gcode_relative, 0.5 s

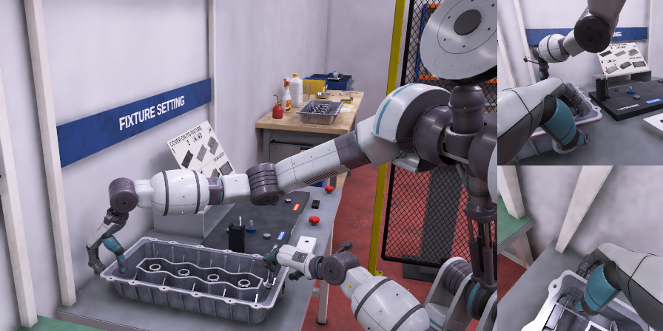R 827 -570 79, -23 20 -95, 73 -62 -31, 46, tips 22 25 153, 33 91 154, 9 92 154. L 338 -363 82, -4 -63 -78, -69 58 -43, 45, tips 22 -25 153, 34 -91 154, 9 -91 154. Base. Camera 952 761 832, -38 -87 -30, -92 40 1

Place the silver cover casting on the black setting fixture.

T1 G91 G1 X0.0 Y0.0 Z0.0 A0.0 B0.0 C0.0 S36.5
T1 M100 (thumb) -0.3 5.1 0.0
T1 M100 (index) 0.0 -3.9 0.0
T1 M100 (middle) 0.0 -6.0 0.0
T2 G91 G1 X0.0 Y0.0 Z0.0 A0.0 B0.0 C0.0 S35.3
T2 M100 (thumb) 0.1 -5.6 0.0
T2 M100 (index) 0.0 4.5 0.2
T2 M100 (middle) 0.0 3.3 0.0
